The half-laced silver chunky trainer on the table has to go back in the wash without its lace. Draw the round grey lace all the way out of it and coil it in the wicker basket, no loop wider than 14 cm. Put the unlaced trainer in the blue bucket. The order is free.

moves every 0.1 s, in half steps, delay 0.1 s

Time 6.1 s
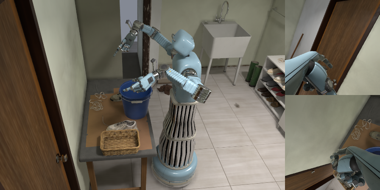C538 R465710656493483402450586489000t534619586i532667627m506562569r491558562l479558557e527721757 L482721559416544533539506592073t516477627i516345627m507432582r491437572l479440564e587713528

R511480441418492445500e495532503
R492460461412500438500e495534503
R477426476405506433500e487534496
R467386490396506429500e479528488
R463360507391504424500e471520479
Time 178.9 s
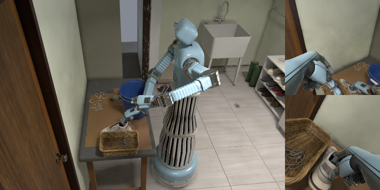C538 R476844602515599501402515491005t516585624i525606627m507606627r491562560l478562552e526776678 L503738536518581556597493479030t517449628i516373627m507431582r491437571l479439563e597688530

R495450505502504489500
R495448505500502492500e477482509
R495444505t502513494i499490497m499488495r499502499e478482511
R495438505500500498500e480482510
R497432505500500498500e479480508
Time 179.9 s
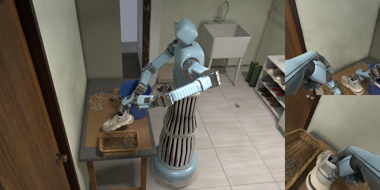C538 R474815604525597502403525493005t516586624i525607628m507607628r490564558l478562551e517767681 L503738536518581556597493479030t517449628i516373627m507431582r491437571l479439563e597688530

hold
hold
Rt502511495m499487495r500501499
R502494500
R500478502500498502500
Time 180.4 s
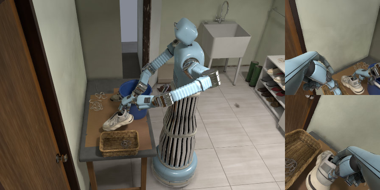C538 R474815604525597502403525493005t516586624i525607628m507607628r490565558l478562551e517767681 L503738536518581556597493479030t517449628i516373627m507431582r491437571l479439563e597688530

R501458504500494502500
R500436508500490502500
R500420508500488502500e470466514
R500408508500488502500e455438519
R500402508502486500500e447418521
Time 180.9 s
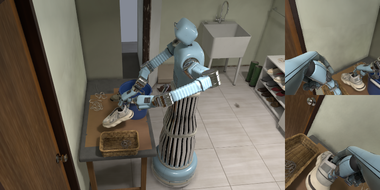C538 R474800606524597504404524485005t517585624i525607628m507607628r490565558l478562551e510759685 L503738536518581556597493479030t517449628i516373627m507431582r491437571l479439563e597688530

R500402510502486500500e456424517
R500402510502486500500e470440512
R502404512502486500500
R503410518502484500500
R505420526502482500500
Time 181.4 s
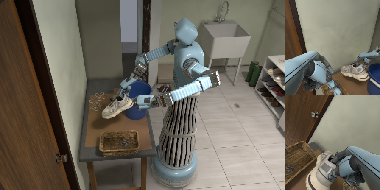C538 R474774609523597509407525473005t517585624i525607628m507607628r490565558l478562551e502742689 L503738536518581556597493479030t517449628i516373627m507431582r491437571l479439563e597688530

R505428534502480500500
R507438544500478500500e486452554
R510450553502476500500e489452569
R514460562502472500500e498470574
R518470570502470500500e507492578
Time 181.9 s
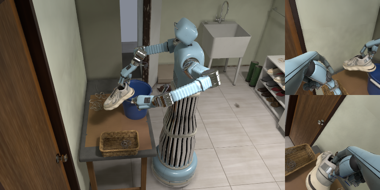C538 R476756623521597516417526451005t517585624i525607628m507607628r490565558l478562551e499732704 L503738536518581556597493479030t517449628i516373627m507431582r491437571l479439563e597688530

R519480578502468498500t501511496m499487494
R521488586504468497500
R522492589504466497500
R522494591504466497500
R522496591504466497500
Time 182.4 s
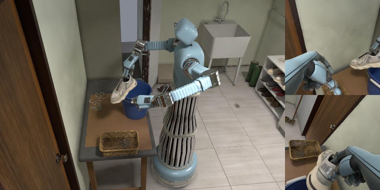C538 R481753644516596524434529430005t516585624i524606628m507607628r490565558l478562551e506733728 L503738536518581556597493479030t517449628i516373627m507431582r491437571l479439563e597688530

R522496589504466497500
R522496589503466495500
R522494589503466495500
R521494588502466498500
R521498584504468497500
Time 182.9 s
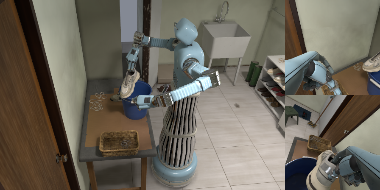C538 R487752669509595531461532414005t516585624i524606628m507607628r490565558l478562551e520733749 L503738536518581556597493479030t517449628i516373627m507431582r491437571l479439563e597688530

R520504569505472497500
R514512550509476496500
R510524529513480495500
R506534509517486495500
R502544487522490496500
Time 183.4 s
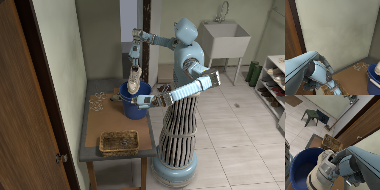C538 R490756684503591541483541410005t516585624i524606627m507607627r490565558l478562551e525733754 L503738536518581556597493479030t517449628i516373627m507431582r491437571l479439563e597688530

R499550474524492495500e462502465
R498554470522494498500e464494464
R498556470518496498500e471504465
R499556476516498499500
R500558480514498499500
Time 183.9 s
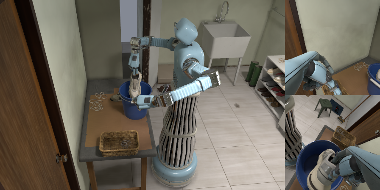C538 R490772677504579562490562422005t516585624i524606627m507606627r490565558l478562551e516735743 L503738536518581556597493479030t517449628i516373627m507431582r491437571l479439563e597687530

R498558482510498500500
R499558484508500500500
R501554485506500501500
R502544489504500499500
R501524494502500500500
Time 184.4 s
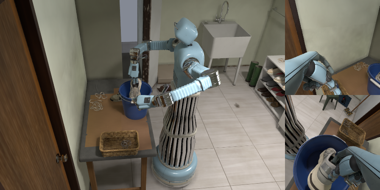C538 R490786673504573568491568428005t516585625i524606627m507606627r490565558l478562551e513742737 L503738536518581556597493479030t517449628i516373627m507431582r491437571l479439563e597687530

hold
hold
hold
R501516506502498502500
R500538512504496501500
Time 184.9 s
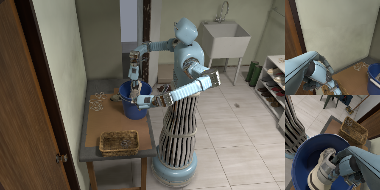C538 R490789673503572569491569428005t516584625i524606627m507606627r490565558l478562551e514743737 L503738536518581556597493479030t517449628i516373627m507431582r491437571l479439563e597687530

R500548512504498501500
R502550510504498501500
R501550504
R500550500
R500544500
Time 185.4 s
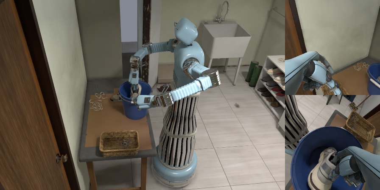C538 R490803675502569572492572431005t516584625i524606627m507606627r490565558l478562551e517749737 L503738536518581556597493479030t517449628i516373627m507431582r491437571l479439563e597687530

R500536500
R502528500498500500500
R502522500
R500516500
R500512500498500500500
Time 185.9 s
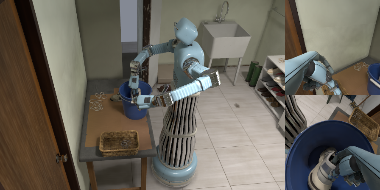C538 R490812676502570572492572431003t516585624i524605627m506605626r490565558l478562551e518752736 L503738536518581556597493479030t517449628i516373627m507431582r491437571l479439563e597687530

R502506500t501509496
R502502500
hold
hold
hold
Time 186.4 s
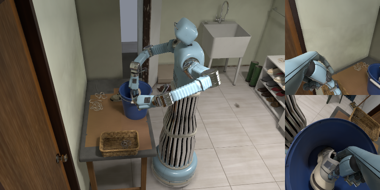C538 R490813676502570571492571430002t516584624i524603626m506603625r490565558l478562551e519753737 L503738536518581556597493479030t517449628i516373627m507431582r491437571l479439563e597687530

hold
hold
R500500500t500509497i500494498m500492497
Rt500504498i500497499m500496498
Rt500499500i500501500m500501500
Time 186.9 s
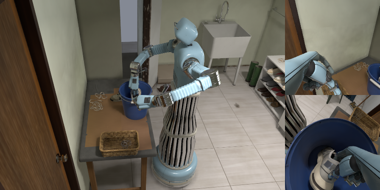C538 R490813676502570571492571430002t516584625i524603626m507603625r490565558l478562551e519753737 L503738536518581556597493479030t517449628i516373627m507431582r491437571l479439563e597687530

Rt500497500i500503500m500503500
Rt500496501i500505500m500505500
Rt500490503i500511501m500510501r500500502l500500502
Rt500483501i501512501m500509501r500498509l501499507
Rt501483499i501510500r500499506l501500505
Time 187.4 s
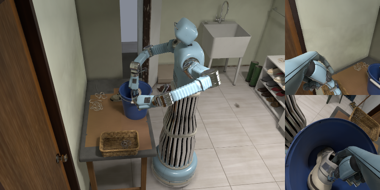C538 R490813675502570571492571430023t516574627i525614627m507613627r490564561l478562554e519753737 L503738536518581556597493479030t517449628i516373627m507431582r491437571l479439563e597687530

Rt500490500i501501500m500499501r500497506l502497506
Rt500499501i500496500r500498505l502499504
Rt500502499i500495500l501500505
Rt500505498r500500503
Rt500501499i500498500r500501502
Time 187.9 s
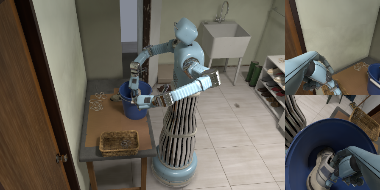C538 R490813675502570571492571430032t516565627i525614627m507612627r491562569l479560561e519753737 L503738536518581556597493479030t517449628i516373627m507431582r491437571l479439563e597687530

Rr500501502l501500501
hold
Rr500501501
Ri501498500
Rt500498500i501500500m500502500
R500492492
R500480482t500498500i500502500m500503500
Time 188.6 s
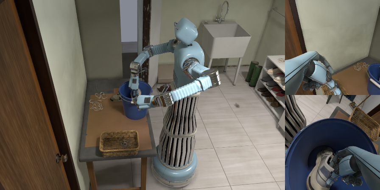C538 R490813675502570571492571430032t516565627i526613627m507613627r491563571l479560563e518753736 L503738536518581556597493479030t517449628i516373627m507431582r491437571l479439563e597687530

R499472474t500498500i500503500m500503500
R499470472i499503500
R497464474498500500500t500496501i499504500m500504500
R498458478496502499500t500497500i500502500m500502500
R497450484493504497500t500494501i500505500m500505500
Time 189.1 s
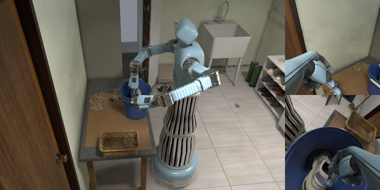C538 R489803668502571570492570429041t516561627i525617627m507618627r491563571l479560563e514750731 L503738536518581556597493479030t517449628i516373627m507431582r491437571l479439563e597687530

R498442492491504498500t500497500i500503500m500502500
R498432498487506498500t500493501i500507500m500507500
R498424502484510499500t500497500i500503500m500503500
R500422508482512500500t500492500i500507500m500508500
R499422515480514500500t500497500i500503500m500503500
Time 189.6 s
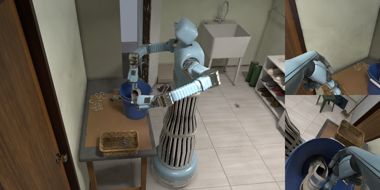C538 R489786666507579561488561422053t516554628i526624627m507624627r491563571l479560563e514743736 L503738536518581556597493479030t517449628i516373627m507431582r491437571l479439563e597687530

R497424525478516502500t500492500i500508500m500508500
R496426533474518505500t500497500i500502500m500502500
R497430537475520507500t500492500i500508500m500508500
R498434541475522507500t500497500i500502500m500502500
R499446535478518504500t500494500i500506500m500506500
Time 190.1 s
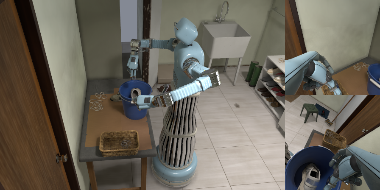C538 R488766673511591539472541413071t516546628i526633628m507633628r491563571l479560563e523737751 L503738536518581556597493479030t517449628i516373627m507431582r491437571l479439563e597687530

R499460527484512503500
R497478515492508502500
hold
hold
R500500500500500500500
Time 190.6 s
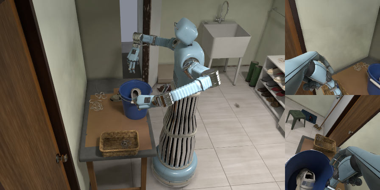C538 R488759677512595529463531412079t516541628i526637628m507637628r491563571l479560563e528735755 L503738536518581556597493479030t517449628i516373627m507431582r491437571l479439563e597687530

hold
hold
hold
hold
hold
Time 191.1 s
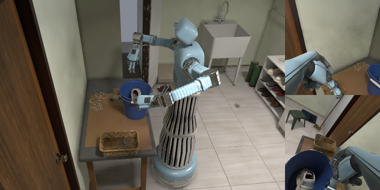C538 R488759677512595529463531412079t516541628i526637628m507637628r491563571l479560563e528735755 L503738536518581556597493479030t517449628i516373627m507431582r491437571l479439563e597687530

hold
hold
hold
hold
hold
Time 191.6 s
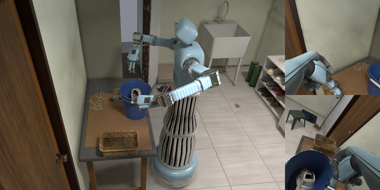C538 R488759677512595529463531412079t516541628i526637628m507637628r491563571l479560563e528735755 L503738536518581556597493479030t517449628i516373627m507431582r491437571l479439563e597687530

done
